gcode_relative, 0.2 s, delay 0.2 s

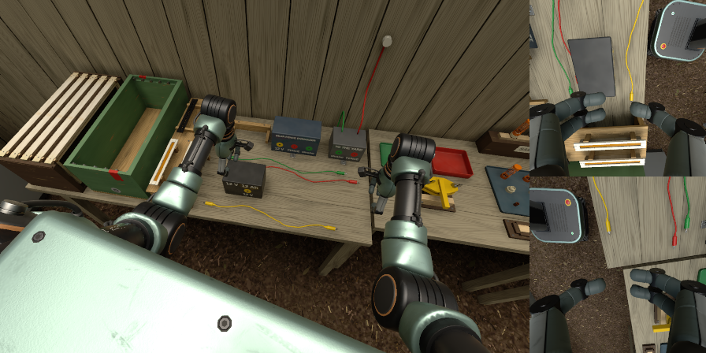R 567 -148 220, -1 0 -100, 100 9 -1, 30, tips 0 -24 130, 12 23 131, -12 23 131. L 526 307 220, 0 0 -100, -100 -9 0, 30, tips 0 24 129, 12 -23 131, -12 -23 131. Base. Camera 120 26 900, 50 20 -84, 36 -93 0

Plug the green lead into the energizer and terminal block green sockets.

T1 G91 G1 X-1.2 Y-0.6 Z0.6 A0.0 B0.0 C0.0 S30.1
T2 G91 G1 X-1.2 Y-0.6 Z0.8 A0.0 B0.0 C0.0 S29.3
M100 (base) 20.9 5.6 0.4
